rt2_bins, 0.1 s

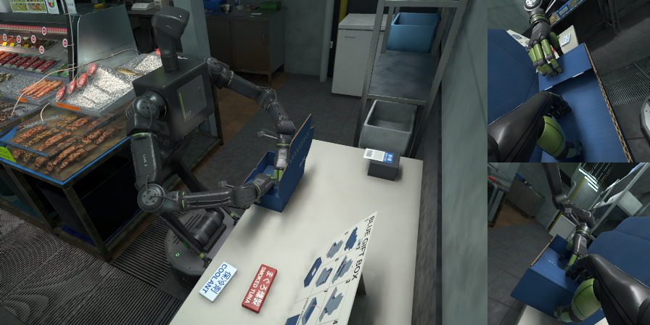R 447 -97 65, -3 41 -91, 3 91 41, 58, tips 15 6 124, 21 78 125, 4 81 125, -12 79 121, -27 86 110. L 449 53 17, -3 -2 -100, -33 94 -1, 58, tips 15 -11 124, 21 -83 125, 4 -84 125, -13 -84 121, -27 -86 109. Base. Camera 849 -871 870, -42 68 -60, 88 48 -7

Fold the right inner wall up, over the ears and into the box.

0 128 128 124 117 132 129 124 128 129 128 128 128 128 128 128 128 128 127 128 128 128 128 128 128 128 128 128 128 87 128 128 128 128 128 128 128 128 128 128 128 128 128 128 128 128 128 128
